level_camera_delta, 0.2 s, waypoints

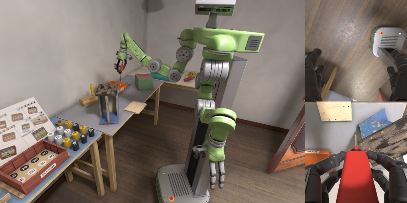R -259 388 1305, -23 97 8, -34 -1 -94, 34, tips 19 -24 145, 18 26 145, -18 25 145, -18 -25 145. L 264 554 452, 0 100 0, -17 0 99, 126, tips 18 74 147, 18 -74 147, -18 -74 147, -18 74 147. Base. Camera 1620, 2 47 88, 100 -5 0

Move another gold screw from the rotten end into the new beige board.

R518539536500508499485t499537480i500447466m500448465r500552466 L501500500 B500500500
